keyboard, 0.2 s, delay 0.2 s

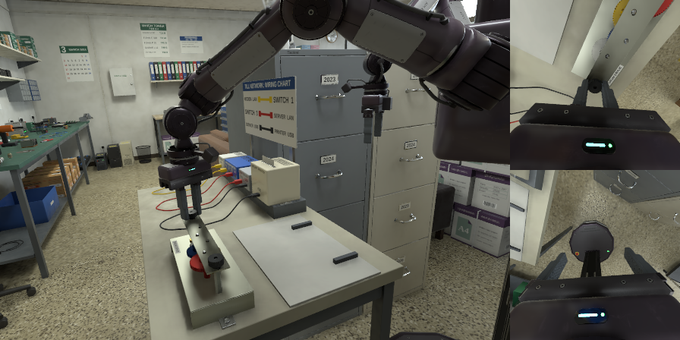R 349 157 861, 0 100 0, 57 0 82, 110. L -164 267 614, 0 100 0, -68 0 -73, 24. Base. Camera 372, -2 27 96, 100 5 0

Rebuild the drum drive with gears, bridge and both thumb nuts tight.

L> e7 z12
